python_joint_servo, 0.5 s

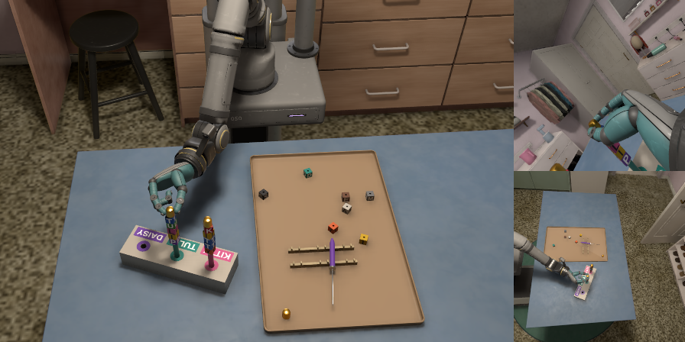R joints 9 33 -8 111 16 -53 83, 624 -186 1017, 99 14 -4, 14 -99 1, 3, tips 11 28 104, 13 51 105, 6 37 56. Torso joints 515. Base. Camera 1356 -87 1852, -70 6 -71, 8 100 0
arm.servo_j([0.158, 0.578, -0.147, 1.945, 0.284, -0.924, 1.455])
arm.gripper.move(0.003)
arm.move_thumb(0.011, 0.028, 0.104)
arm.move_index(0.013, 0.051, 0.105)
arm.move_middle(0.006, 0.037, 0.056)
torso.move(0.515)
base.move(0.000, 0.000, 0.000)

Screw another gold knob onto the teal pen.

arm.servo_j([-0.085, 0.842, -0.077, 1.453, 1.461, -1.310, 0.708])
arm.gripper.move(0.000)
arm.move_thumb(0.015, 0.036, 0.102)
arm.move_index(0.014, 0.043, 0.102)
arm.move_middle(0.006, 0.038, 0.053)
